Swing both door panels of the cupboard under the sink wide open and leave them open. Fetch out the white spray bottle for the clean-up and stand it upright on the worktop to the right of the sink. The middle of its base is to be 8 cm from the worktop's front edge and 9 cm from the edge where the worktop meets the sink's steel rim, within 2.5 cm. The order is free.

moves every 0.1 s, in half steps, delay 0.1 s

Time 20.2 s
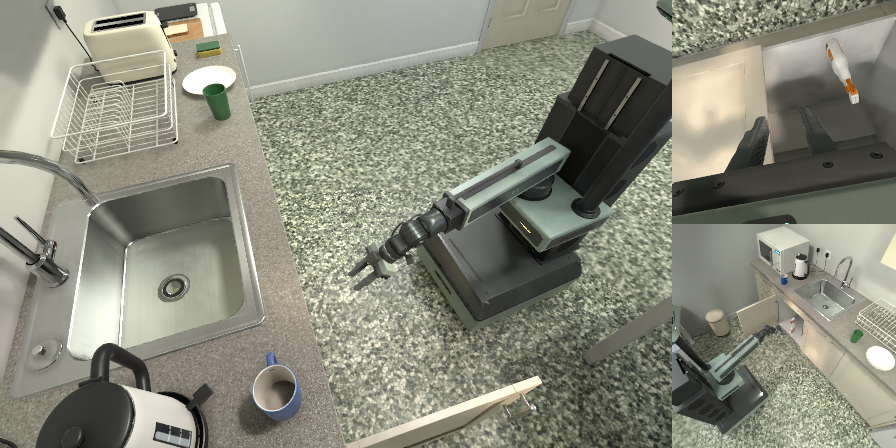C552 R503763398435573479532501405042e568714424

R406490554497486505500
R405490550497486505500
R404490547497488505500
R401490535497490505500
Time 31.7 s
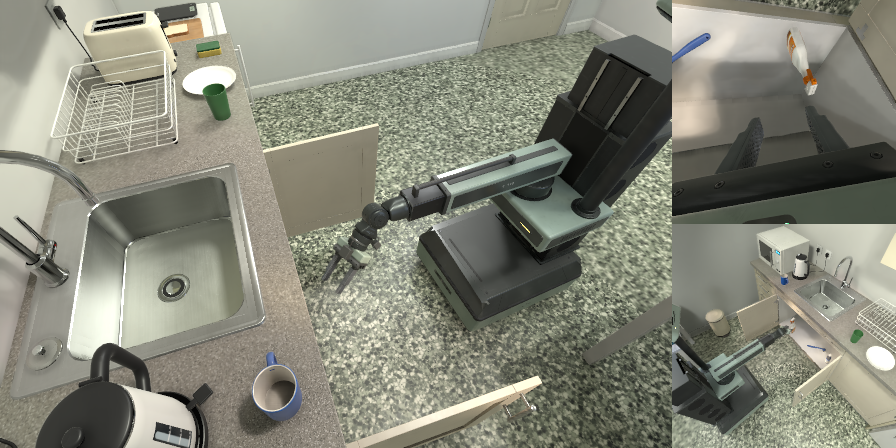C552 R488758383446565447566494425056e547714425

R468490397499512506500
R470490398499510506500
R472490398499510506500
R472490398499510506500
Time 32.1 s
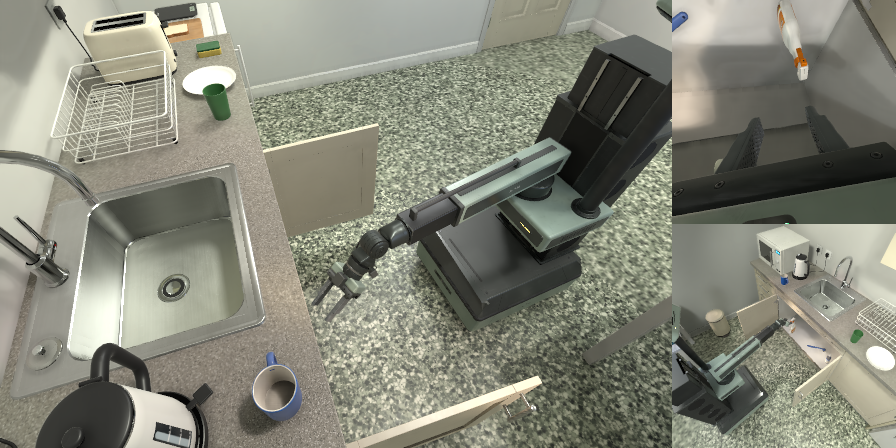C552 R481756360439563452560497420056e543714402

R474490403499510506500
R478490413499510506500
R483490428499508504500
R485492444499506504500
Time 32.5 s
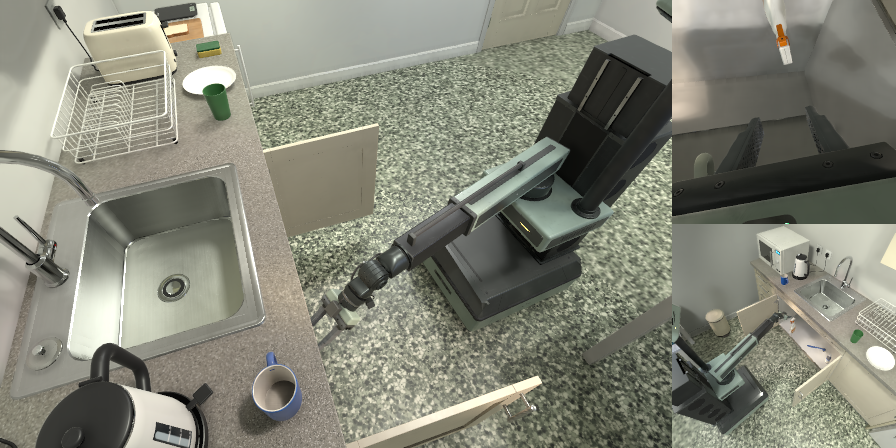C552 R476754340432560458553500415056e541714381

R491494469
R498498490
hold
hold
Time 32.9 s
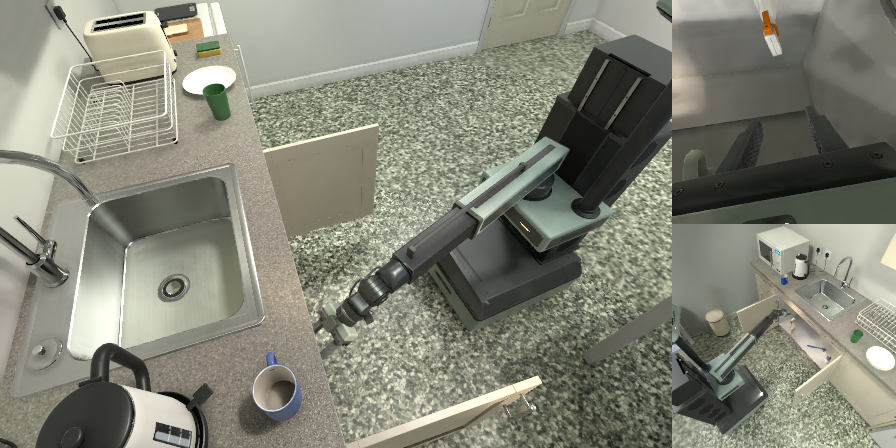C552 R474754334431559459551500414056e540714377

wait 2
R500504500
R500514500e500514500
R500526500e500526500
R500536500e500536500
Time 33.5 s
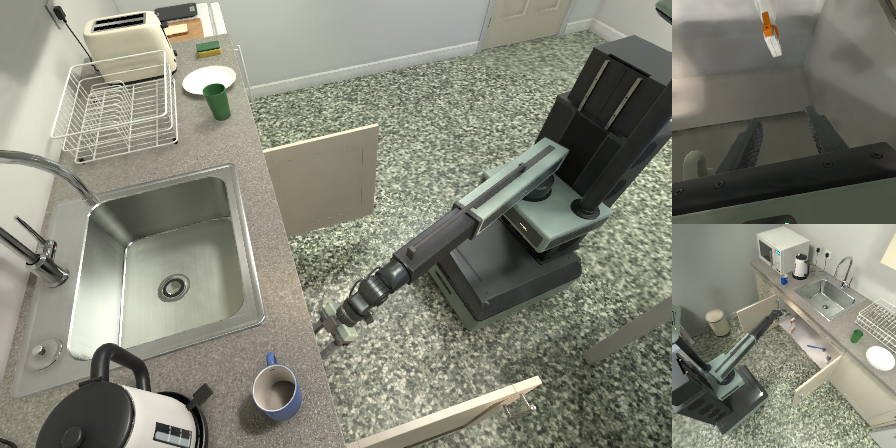C552 R474756334431559459551500414056e540717377

R500546500e498542498
R500552500e495544497
R500558500e495544495
R500556500e495544497
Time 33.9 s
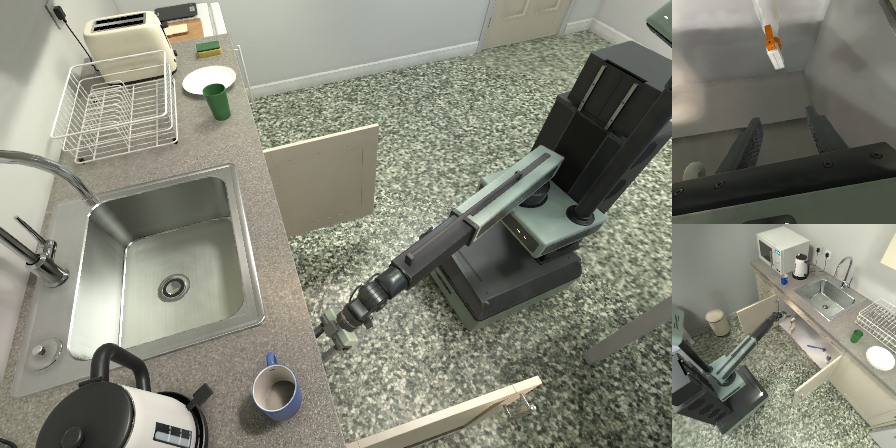C552 R474766334431560459551500414056e539727377

R500550500e500542498
R500546500e500544500
R500550500e500542498
R500550500e500542498
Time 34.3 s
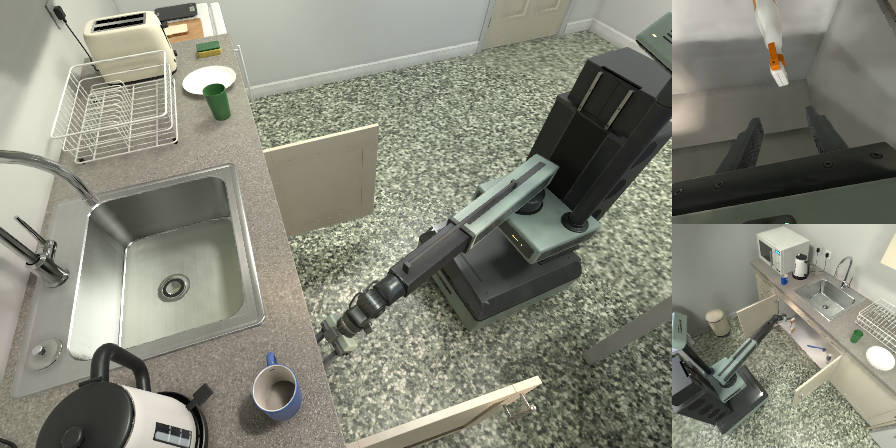C552 R474776334432561459551500414056e539737377

R500548500e500542500
R500546500e500544500
R500550500e500542498
R500548500e500544498
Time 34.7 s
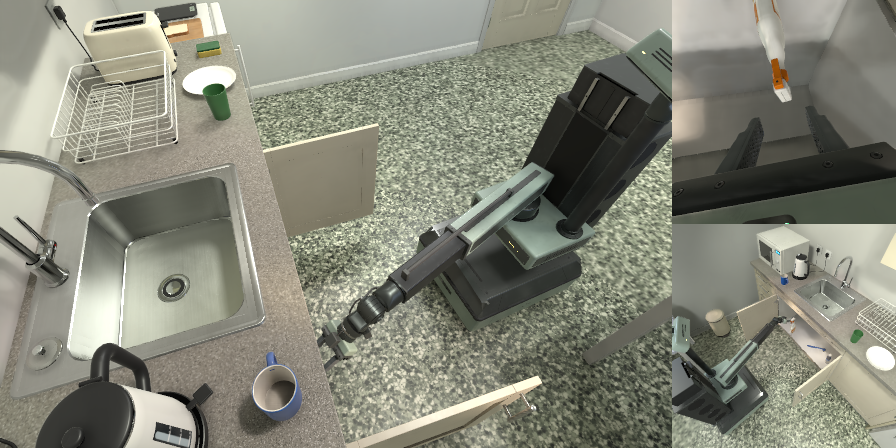C552 R474786334432561459551500414056e539747377

R500548500e500544500
R500550500e500544498
R500550500e500542498
R500548500e500542500
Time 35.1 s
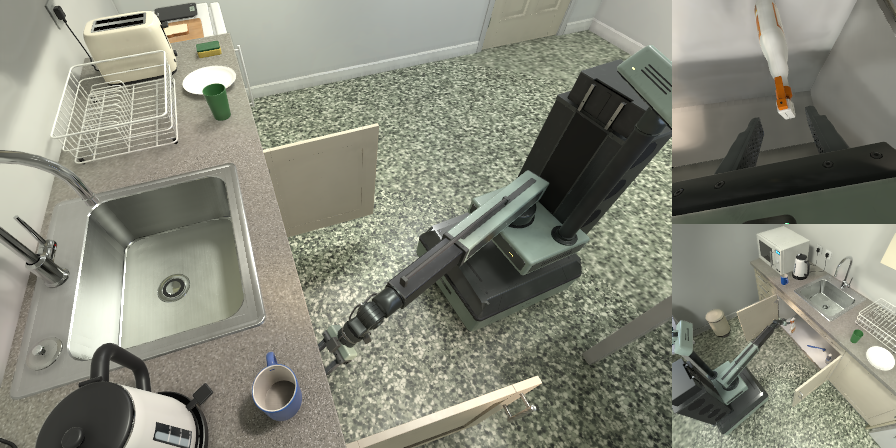C552 R474796334432561459551500414056e539757377

R500546500e502544500
R500538500e504544501
R502528500e505536503
R502518500e502520502
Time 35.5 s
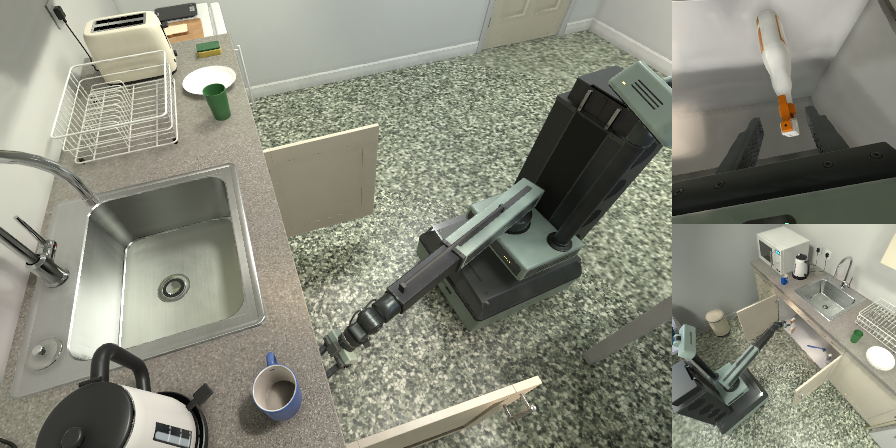C552 R474805334431559459551500414056e540766377

Re500504500
hold
hold
hold
